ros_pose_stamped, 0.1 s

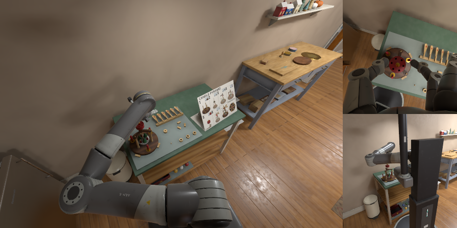R 628 123 289, 48 16 -86, 41 -91 5, 57, tips 0 -42 176, 30 124 157, 0 39 178, -30 124 157. Base. Camera 14 129 954, 64 -24 -73, -35 -94 0
pose: {position: {x: 0.6276, y: 0.1232, z: 0.2889}, orientation: {x: -0.943, y: -0.208, z: -0.259, w: 0.028}}
gripper: {position: 0.0569}
thumb: {thumb_x: 0.0000, thumb_y: -0.0415, thumb_z: 0.1759}
index: {index_x: 0.0303, index_y: 0.1245, index_z: 0.1572}
middle: {middle_x: 0.0000, middle_y: 0.0387, middle_z: 0.1782}
ring: {ring_x: -0.0303, ring_y: 0.1239, ring_z: 0.1572}
base: {forward: 0.0000, left: 0.0000, turn_left: 0.000}

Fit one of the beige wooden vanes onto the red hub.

pose: {position: {x: 0.6427, y: 0.1314, z: 0.3209}, orientation: {x: -0.944, y: -0.202, z: -0.258, w: 0.026}}
gripper: {position: 0.0374}
thumb: {thumb_x: 0.0000, thumb_y: -0.0297, thumb_z: 0.1759}
index: {index_x: 0.0303, index_y: 0.1243, index_z: 0.1577}
middle: {middle_x: 0.0000, middle_y: 0.0269, middle_z: 0.1782}
ring: {ring_x: -0.0303, ring_y: 0.1245, ring_z: 0.1565}
base: {forward: 0.0001, left: 0.0000, turn_left: 0.000}
